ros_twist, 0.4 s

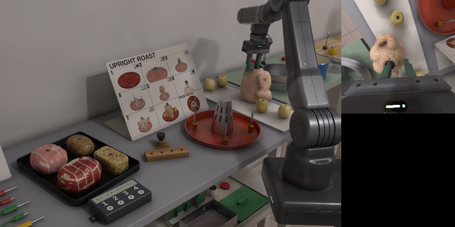R 144 -607 163, 7 3 -100, 91 41 8, 33. Camera 485 1054 763, 0 -89 -45, -100 -2 2

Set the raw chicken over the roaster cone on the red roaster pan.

twist: {linear: {x: 0.002, y: 0.001, z: -0.010}, angular: {x: 0.00, y: 0.00, z: 0.00}}
gripper: {position: 0.009}
